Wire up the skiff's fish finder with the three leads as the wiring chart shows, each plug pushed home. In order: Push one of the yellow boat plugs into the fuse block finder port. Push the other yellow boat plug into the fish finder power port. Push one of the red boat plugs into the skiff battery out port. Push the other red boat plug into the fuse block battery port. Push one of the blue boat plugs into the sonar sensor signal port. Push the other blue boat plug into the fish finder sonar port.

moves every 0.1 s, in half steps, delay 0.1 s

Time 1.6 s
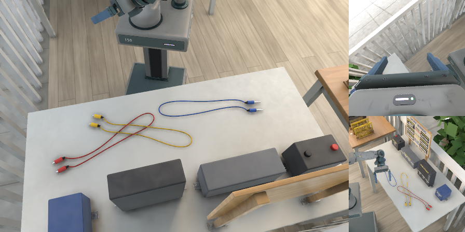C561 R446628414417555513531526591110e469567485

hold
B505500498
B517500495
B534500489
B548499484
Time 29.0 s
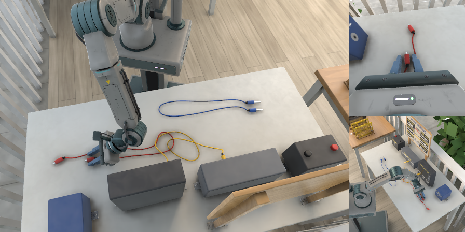C561 R425716325424563483479500598028e448611385

hold
hold
R500500500500500500472
hold
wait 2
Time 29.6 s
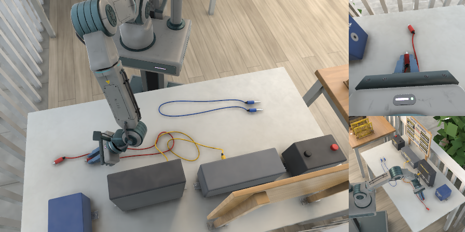C561 R425716325424563483479500598013e448611385

R500488500500496500500
R502464499500490500500
R512438499500482500500e496450537
R530420502500474500500e500434550
R558426504500472500500
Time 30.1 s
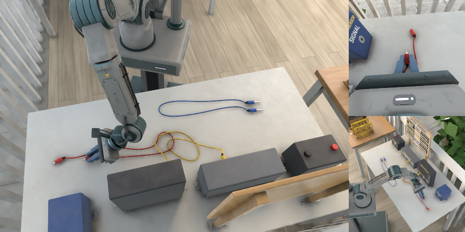C561 R425710324425563479472500596013e447606389

R589450510500472500500
R611478515500474500500
R618494517500476500500
R618500517502478499500
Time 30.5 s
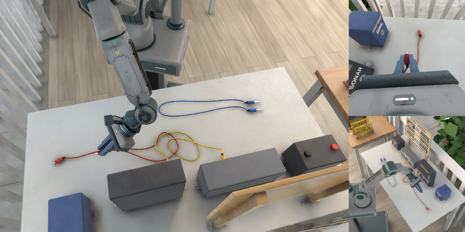C561 R441699326431563464454500589013e453596396

R618502517502478499500e542500498
R619502519500478500500e543504495
R619502519500478500500
R619502519500478500500
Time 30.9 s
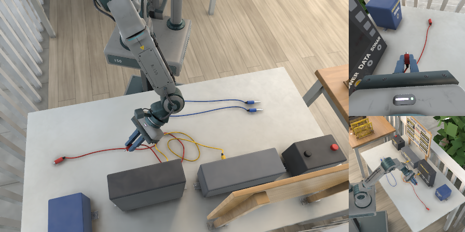C561 R465699330437563454441500581013e462595396

R619502516500480500500
R619502519500480500500
R619502519500478500500e550514495
R619502519500478500500e547516495
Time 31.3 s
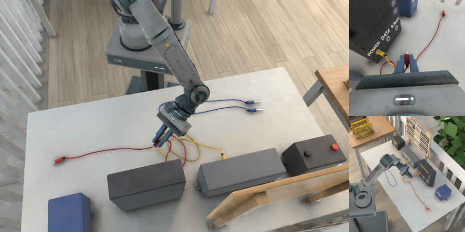C561 R489700334444563446430500571013e473597396

R618502517500478500500e551518497
R620502518500478500500e555520499
R622502520499478498500e555520499
R620502521499478498500e556522501
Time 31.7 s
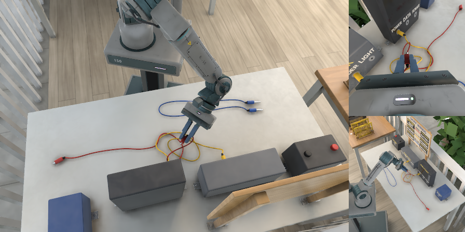C561 R513700338453563438420499560013e483601395

R619502519500478500500e557524503
R620502521500476500500e557528505
R622500520500478500500e557528505
R620502521499478498500e558530507
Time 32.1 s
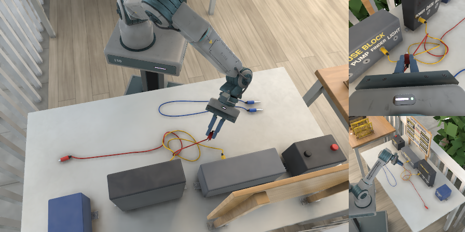C561 R538701342463563431412500547013e495606396

R620502518499478498500e559532509
R620504521500476500500e558536511
R620500521500478500500
R621500522500478500500
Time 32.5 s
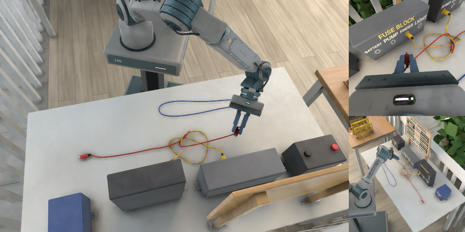C561 R562701346474563427406500533013e507613397

R620500521499478498500
R620502521499476498500
R620502521501476497500e557548520
R622504520502476499500e556554523
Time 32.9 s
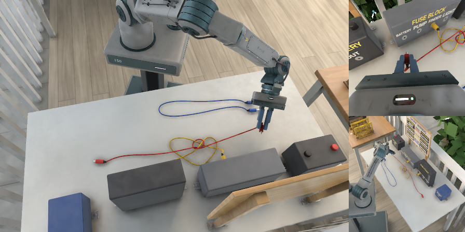C561 R586701350486563423402500518013e519620402

R621506515500474500500e556558525
R611510500499470498500
R590514483499466498500
R561518469499466498500
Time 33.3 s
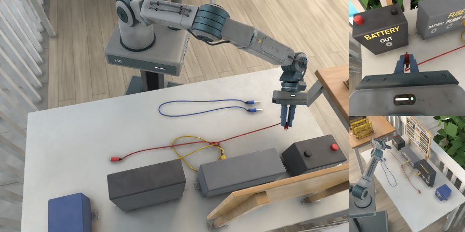C561 R610703353499563423400499501013e530632407

R537518465499470498500
R520516469501478497500
R509510474502486499500
R504504485500492500500
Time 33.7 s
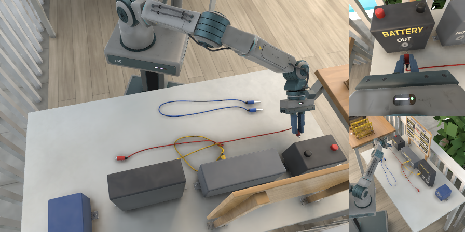C561 R620706347515563424402500481013e531636405

hold
R500500500
hold
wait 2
R502498489
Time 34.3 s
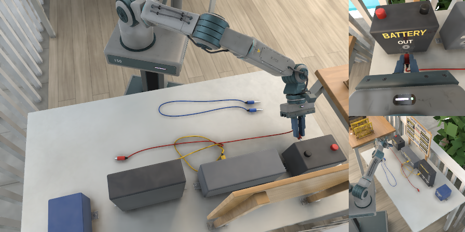C561 R620707345517563424403500477013e530637404

R504498478499500498500
R507498474
R504500478
R505498482
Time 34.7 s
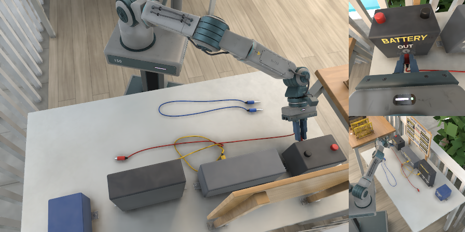C561 R621707341518563424403500478013e531639404

R504500481
R504500478
R505500475
R506500477
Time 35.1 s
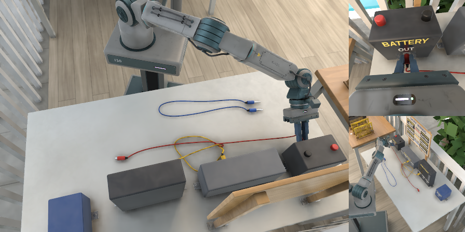C561 R622706339517563425402500478013e532641404

hold
hold
R501500494
R501500502
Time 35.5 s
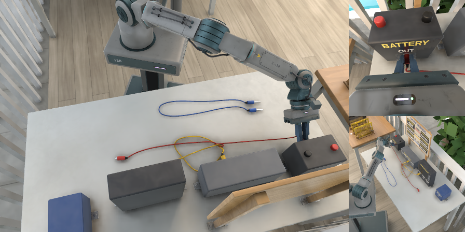C561 R622707338517563425403500478013e532642404

R499500503
hold
hold
R498500501500500500515
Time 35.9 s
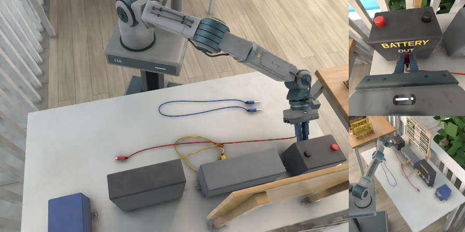C561 R622707338518562424403500477013e531641404

hold
R499498503
hold
R501496504
